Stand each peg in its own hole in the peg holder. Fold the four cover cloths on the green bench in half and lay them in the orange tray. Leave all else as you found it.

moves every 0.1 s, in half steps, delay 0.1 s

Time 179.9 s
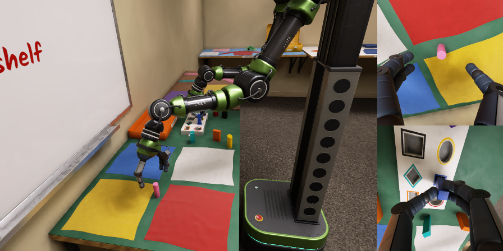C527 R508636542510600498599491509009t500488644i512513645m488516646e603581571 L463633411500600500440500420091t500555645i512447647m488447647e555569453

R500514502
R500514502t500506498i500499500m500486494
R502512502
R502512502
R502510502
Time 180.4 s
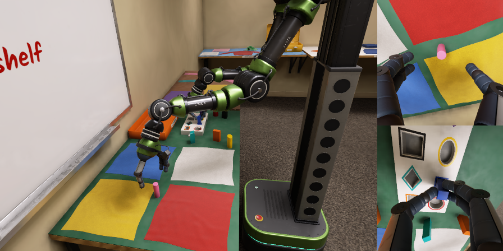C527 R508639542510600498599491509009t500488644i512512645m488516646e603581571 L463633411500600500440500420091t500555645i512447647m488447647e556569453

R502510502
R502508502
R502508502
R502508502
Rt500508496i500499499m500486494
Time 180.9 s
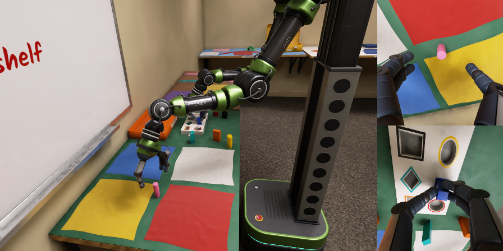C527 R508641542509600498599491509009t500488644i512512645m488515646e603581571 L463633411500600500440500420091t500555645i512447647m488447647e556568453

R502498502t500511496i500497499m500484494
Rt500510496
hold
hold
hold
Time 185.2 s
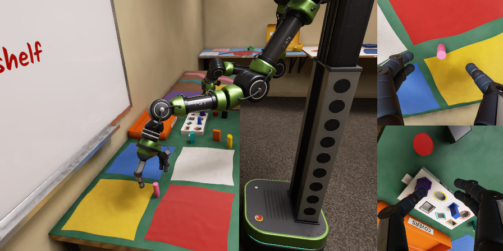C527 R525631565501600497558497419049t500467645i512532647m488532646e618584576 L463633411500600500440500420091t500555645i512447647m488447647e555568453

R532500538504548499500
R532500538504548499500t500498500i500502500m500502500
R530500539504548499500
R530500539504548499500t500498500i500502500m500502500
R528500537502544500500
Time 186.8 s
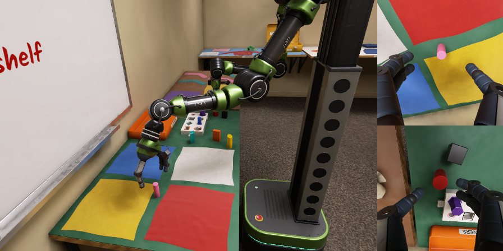C527 R536631580500600500498500400055t500463645i512535646m488535646e620585577 L463633411500600500440500420091t500555645i512447647m488447647e555568453

R503530504t500502500i500499500m500499500
R501536504t500503500i500497500m500497500
R501536504500502500500t500499500i500501500m500500501
R502536502i500501500m500501500
R502532502t500499500i500501500m500501500
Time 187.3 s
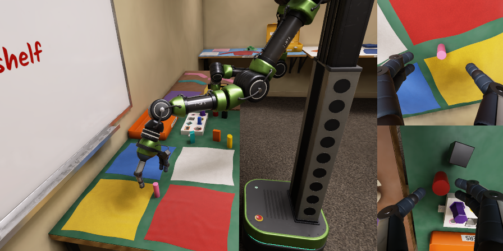C527 R536638580500600500497500400051t500466645i512534647m488534647e621585577 L463633411500600500440500420091t500555645i512447647m488447647e555568453

R502524502
R502518502
hold
hold
hold
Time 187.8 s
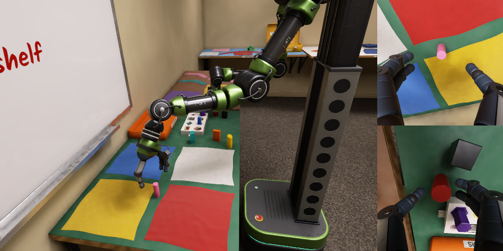C527 R536642580500600501497501400052t500465645i512534647m488534647e621585577 L463633411500600500440500420091t500555645i512447647m488447647e555568453

hold
Rt500505500i500495500m500495500
hold
Rt500505500i500495500m500495500
Rt500505500i500495500m500495500
Rt500505500i500495500m500495500
Rt500505500i500495500m500495500
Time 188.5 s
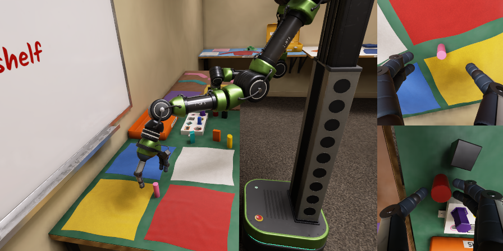C527 R536642580500600501497501400041t500471645i512529647m488529647e621585577 L463633411500600500440500420091t500555645i512447647m488447647e555568453

Rt500505500i500495500m500495500
Rt500505500i500495500m500495500
Rt500505500i500495500m500495500
Rt500499500i500495500m500499500
Rt500504499i500497499m500497499
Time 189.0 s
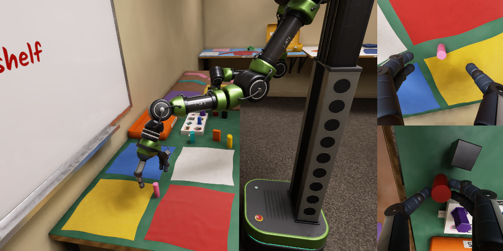C527 R536642580500600501497501400029t500477646i512522647m488523647e621585577 L463633411500600500440500420091t500555645i512447647m488447647e555568453

Rt500510496i500493497m500492497
Rt500516495i500491497m500490497
Rt500512496i500493498m500492498
Ri500492498m500491498
Ri500491497
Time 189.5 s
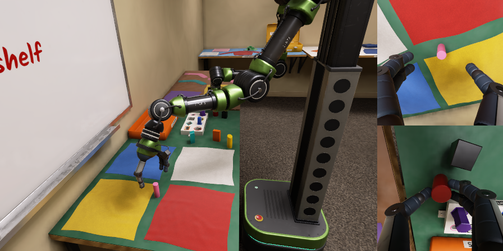C527 R536642580500600501497501400026t500479645i512521646m488522646e621585577 L463633411500600500440500420091t500555645i512447647m488447647e555568453

Rt500511496m500490497
Ri500490497
Rt500512496
Rm500489497
Ri500489497
R502494502t500513496
R502486502m500489496
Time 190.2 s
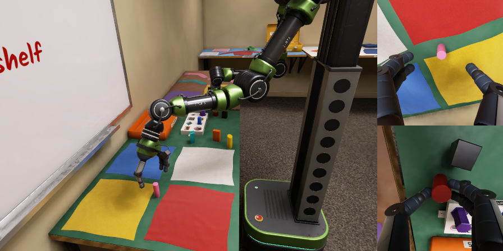C527 R536642580500600501497501400026t500479645i512521646m488522647e621585577 L463633411500600500440500420091t500555645i512447647m488447647e555568453

R502472500498500500500i500489496m500488496
R502462498
R497456486498496500500t500514495i500488496
R495456473500490500500
R488464449500482500500t500515495m500488496
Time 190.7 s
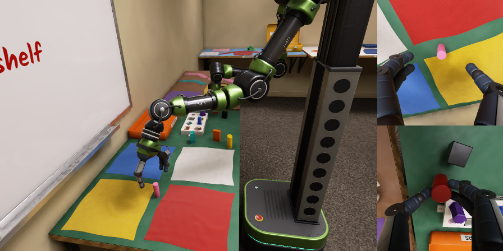C527 R536636579500600500498500400026t500479645i512521646m488521646e621585577 L463633411500600500440500420091t500555645i512447647m488447647e555568453

R484476430500476500500
R478488411498470500500
R476494401498466500500
R475496397498464500500
R475498395500464500500
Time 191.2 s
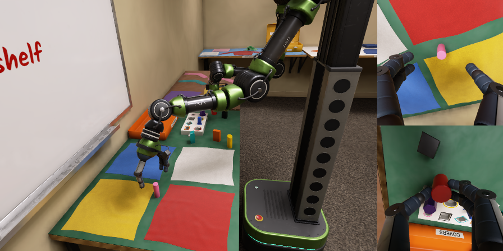C527 R531632563500600500517500401025t500479645i512521646m488521646e616584575 L463633411500600500440500420091t500555645i512447647m488447647e555568453

R475498395498464500500
R473498395498464502500
R469498396498462500500
R466498399498462500500
R459498408498462500500
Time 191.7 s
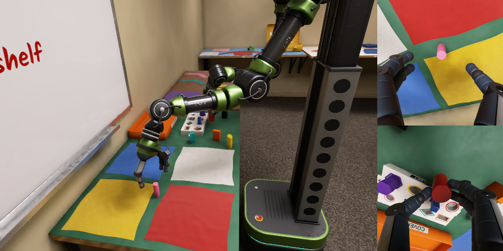C527 R525632541500600500542500409025t500479645i512521646m488521646e609582568 L463633411500600500440500420091t500555645i512447647m488447647e555568453

R452496422498464502500
R440498445498466502500
R432498465498470502500
R434502485498476500500
R442502497500482500500
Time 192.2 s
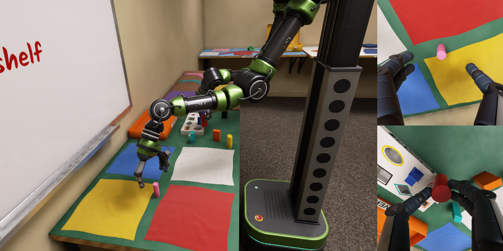C527 R514632527500600500563500422025t500479645i512521646m488521646e599579560 L463633411500600500440500420091t500555645i512447647m488447647e556569453

R460504504500488500500
R476504503500492502500
hold
hold
R500498502
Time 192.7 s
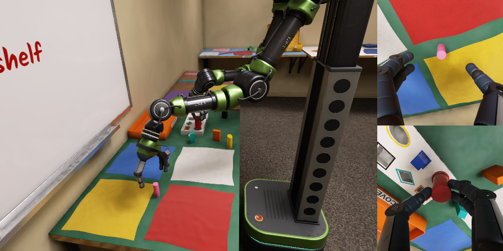C527 R506633527500600500568500427025t500479645i512521646m488521646e593576558 L463633411500600500440500420091t500555645i512447647m488447647e556569453

hold
hold
R502498502498500500500
R502500502
R502502502
R500506502498500500500
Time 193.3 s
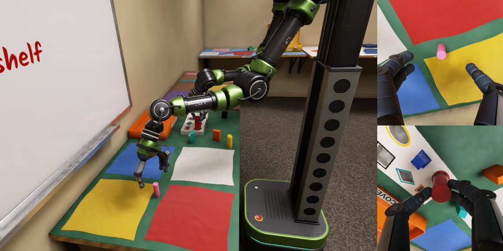C527 R506633527500600499569500427025t500479645i512521646m488521646e593576558 L463633411500600500440500420091t500555645i512447647m488447647e556569453

R500508502498500498500
R500508502
R500510502
R502510502498500500500
R502512502
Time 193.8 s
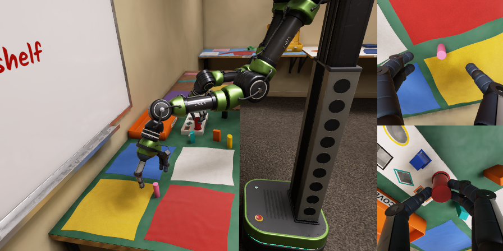C527 R506635527501600498568498427025t500479645i512521646m488521646e593576558 L463633411500600500440500420091t500555645i512447647m488447647e556569453

R504514501
R502514502
R502514502
R502512502
R502512502
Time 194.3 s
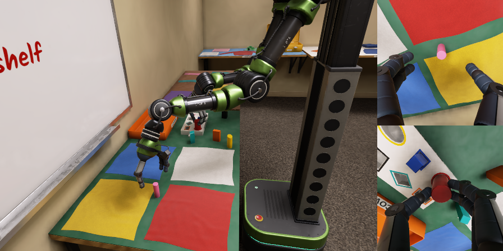C527 R506639527501600498568498427025t500479645i512521646m488521646e593576559 L463633411500600500440500420091t500555645i512447647m488447647e556569453

R502510502
R502508502
R502506502
R502508502
R502508502
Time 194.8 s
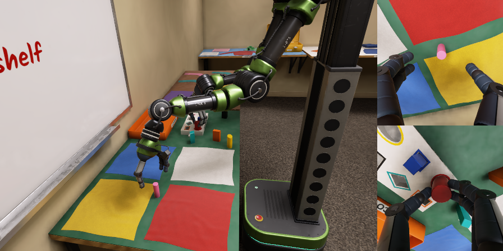C527 R506641527501600498568498427025t500479645i512521646m488521646e593576559 L463633411500600500440500420091t500555645i512447647m488447647e556569453

R502506502
R502506502
hold
R502498502
hold
hold
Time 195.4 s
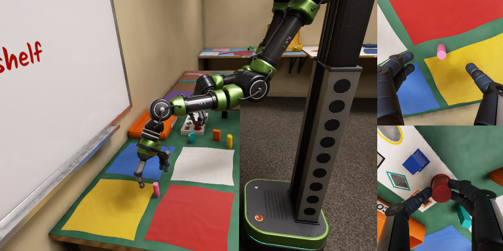C527 R506641527500600498568498427025t500479645i512521646m488521646e592576558 L463633411500600500440500420091t500555645i512447647m488447647e555568453

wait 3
R502500502t500509497i500492497m500492497
Rt500502500i500498500m500498500
Rt500499500i500501500m500501500
Rt500498500i500502500m500502500
Rt500497500i500503500m500503500
Rt500495500i500505500m500505500
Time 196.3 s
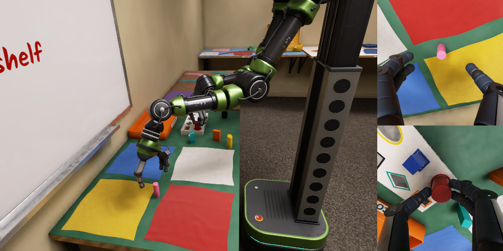C527 R506641527501600498568498427030t500477645i512523646m488524647e593576558 L463633411500600500440500420091t500555645i512447647m488447647e556569453

Rt500492500i500507500m500507500
hold
hold
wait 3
R502494502
R502486502
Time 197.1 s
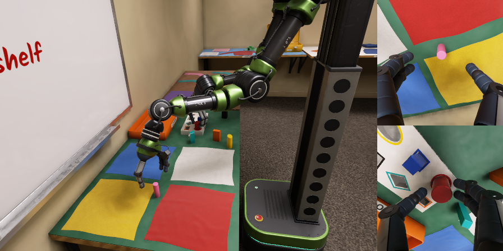C527 R506641527501600498568498427045t500469645i512531647m488531647e593576558 L463633411500600500440500420091t500555645i512447647m488447647e556569453

R502474502
R502464502
R507456505
R513454512500498500500t500499500i500501500
R525460526500494500500
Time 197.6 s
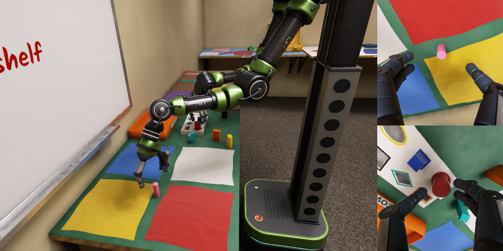C527 R506636527500600498568498427045t500468645i512531647m488531647e593576559 L463633411500600500440500420091t500555645i512447647m488447647e556569453

R538468539500488500500m500501500
R556482556502484500500
R567490568502482500500t500499500i500501500
R574498575502480500500
R579500578502480500500t500499500i500501500m500501500
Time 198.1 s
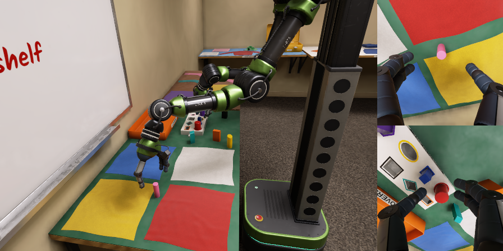C527 R514630535501600498574498433047t500468645i512532647m488532647e603581565 L463633411500600500440500420091t500555645i512447647m488447647e556569453

R579502578500478502500
R579502578500478502500t500499500i500501500m500501500
R579502578500478500500
R579500578502480500500t500499500i500501500m500501500
R579500578502480500500
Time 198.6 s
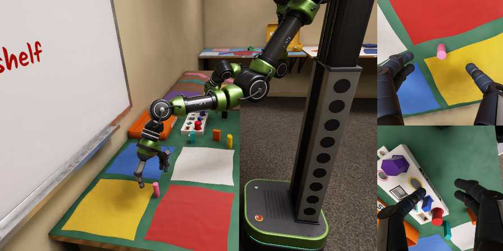C527 R529631551500600499584499445049t500466645i512533646m488532647e623585577 L463633411500600500440500420091t500555645i512447647m488447647e555568453

R576500577502480502500t500499500i500501500m500501500
R571502571502480502500
R564502565502482502500
R551502549500486500500
R535500534500490500500
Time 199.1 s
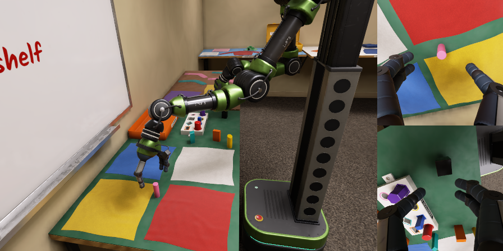C527 R544631566500600500590500457051t500466645i512533646m488533647e643583583 L463632411500600500440500420091t500555645i512447647m488447647e555568453

R520500518
hold
hold
hold
R502504502
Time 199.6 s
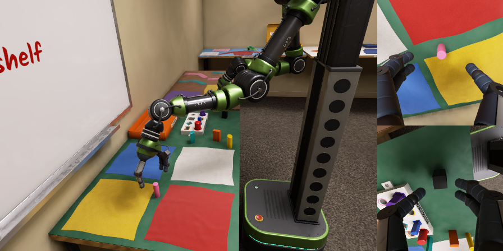C527 R549631571500600500592500461051t500466645i512533646m488533647e649582583 L463633411500600500440500420091t500555645i512447647m488447647e555568453

R502510502
R500520502t500503500i500497500m500497500
R500528502500498500500t500502500i500498500m500498500
R501534504t500504500i500497500m500497500
R502536502t500500501i500499500m500499500
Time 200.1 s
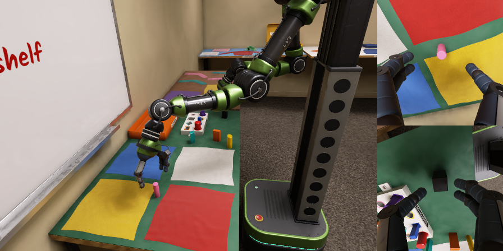C527 R549635571500600500592500462047t500467645i512532647m488532647e649582583 L463633411500600500440500420091t500555645i512447647m488447647e555568453

R502534502
R502532502t500499500m500501500
R502524502
R502518502
hold
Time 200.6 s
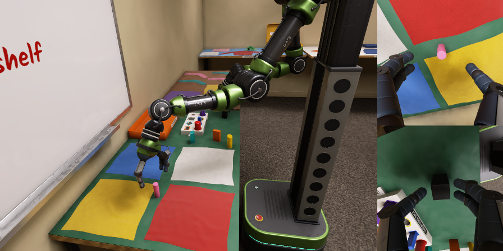C527 R549641571500600500593500462047t500468645i512531647m488531647e649582583 L463633411500600500440500420091t500555645i512447647m488447647e555568453

hold
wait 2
Rt500505500i500495500m500495500
hold
Rt500505500i500495500m500495500
Rt500505500i500495500m500495500
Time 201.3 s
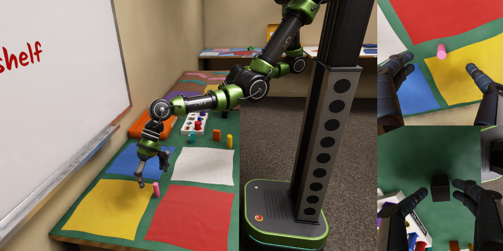C527 R549642571500600500593500462041t500471645i512528647m488529647e649582583 L463633411500600500440500420091t500555645i512447647m488447647e555568453

Rt500505500i500495500m500495500
Rt500505500i500495500m500495500
Rt500505500i500495500m500495500
Rt500505500i500495500m500495500
Rt500502499i500498499m500498499
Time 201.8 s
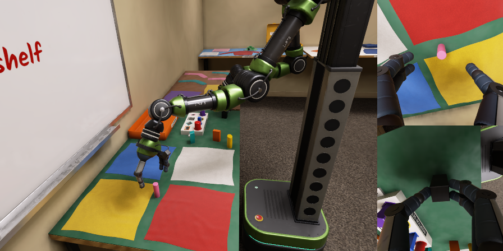C527 R549642571500600500593500462027t500478646i512522647m488522647e649582583 L463633411500600500440500420091t500555645i512447647m488447647e555568453

Rt500508497i500494498m500494498
Rt500514494i500489496m500489496
Rt500516494i500488496m500488496
Ri500487496m500487496
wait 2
R502494502
R502486502
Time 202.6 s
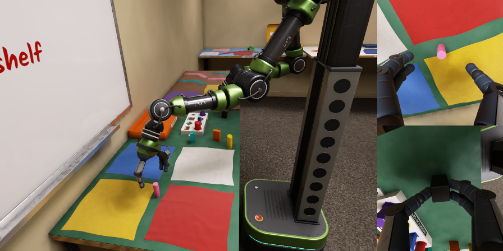C527 R549642571500600500593500462025t500479644i512521646m488521646e649582583 L463633411500600500440500420091t500555645i512447647m488447647e555568453

R500474502
R500462498
R490456492500498500500
R480456482
R461466467500494500500
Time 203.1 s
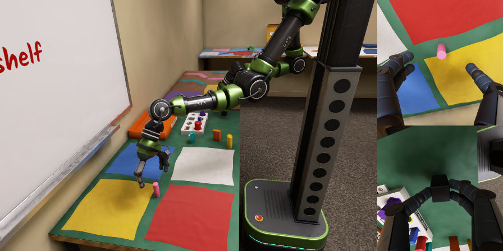C527 R548637571500600500593500462025t500479644i512521646m488521646e649582583 L463633411500600500440500420091t500555645i512447647m488447647e555568453

R444476454500492500500
R430488445500490500500
R423494440500490500500
R418498445500490500500
R416498456500490500500
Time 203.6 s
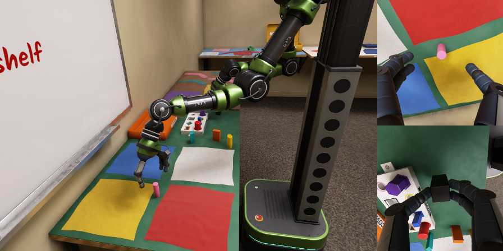C527 R537632561500600500595500467025t500479644i512521646m488521646e636584581 L463633411500600500440500420091t500555645i512447647m488447647e555568453

R415498474498492500500
R413498491498492500500
R411498505498492500500
R409498514500492502500
R409498516500492502500
